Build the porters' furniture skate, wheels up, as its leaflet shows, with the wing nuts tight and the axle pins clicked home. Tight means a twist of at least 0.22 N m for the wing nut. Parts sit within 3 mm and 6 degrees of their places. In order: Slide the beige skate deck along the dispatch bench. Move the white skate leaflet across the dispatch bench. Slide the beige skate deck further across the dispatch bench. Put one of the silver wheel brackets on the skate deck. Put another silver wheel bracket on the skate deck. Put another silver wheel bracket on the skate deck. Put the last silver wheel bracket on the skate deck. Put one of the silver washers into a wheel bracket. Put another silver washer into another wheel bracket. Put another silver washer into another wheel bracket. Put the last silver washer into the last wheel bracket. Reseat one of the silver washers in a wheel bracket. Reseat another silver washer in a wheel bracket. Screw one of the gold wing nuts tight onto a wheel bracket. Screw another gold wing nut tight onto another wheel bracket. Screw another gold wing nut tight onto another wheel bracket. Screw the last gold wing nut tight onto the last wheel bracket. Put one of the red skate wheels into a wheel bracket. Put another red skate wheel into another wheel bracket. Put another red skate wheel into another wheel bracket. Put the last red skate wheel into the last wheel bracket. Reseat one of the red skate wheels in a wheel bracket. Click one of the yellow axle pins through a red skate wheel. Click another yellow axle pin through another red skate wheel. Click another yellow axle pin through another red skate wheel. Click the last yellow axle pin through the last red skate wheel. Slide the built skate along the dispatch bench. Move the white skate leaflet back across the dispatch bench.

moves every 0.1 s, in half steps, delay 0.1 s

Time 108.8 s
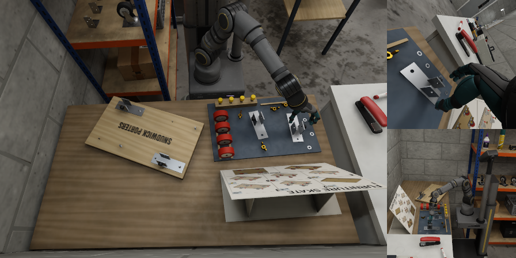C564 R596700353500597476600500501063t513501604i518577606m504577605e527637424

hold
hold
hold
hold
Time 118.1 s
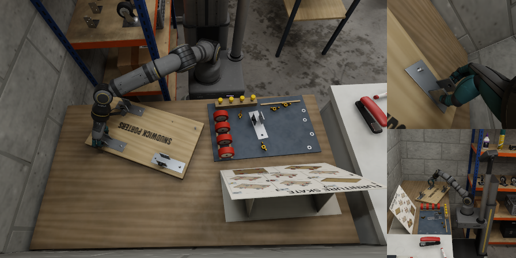C564 R394706340480598506466499406042t513514604i518568606m503568606e479656398

R500502500t500498500i500502500m500502500
R500496500t500498500i500503500m500503500
R500476500500502500500t500490500i500508500m500508500
R506454501t500489500i500508500
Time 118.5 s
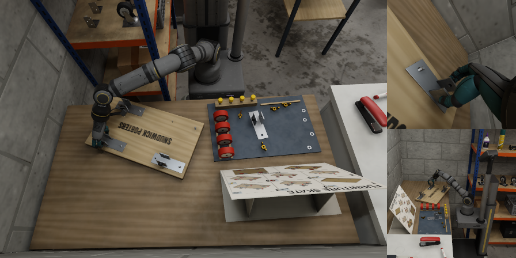C564 R394706340480598506467499406046t512512604i518570605m503570606e479656398

R532440503499506497500t500492500i500505500
R568440508498512495500e568456513
R611456517495520493500e607436524
R645474521494526490500e634428541
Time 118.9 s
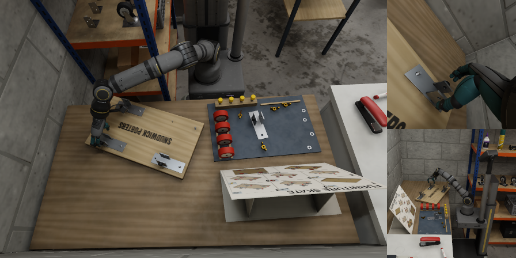C564 R398699341481598506464499407063t512502604i518577606m503577606e483652399

R666488528493530487500e645428560
R676496531493532487500e644438573
R680500531494532486500e642454579
R680504531494532486500e643474577
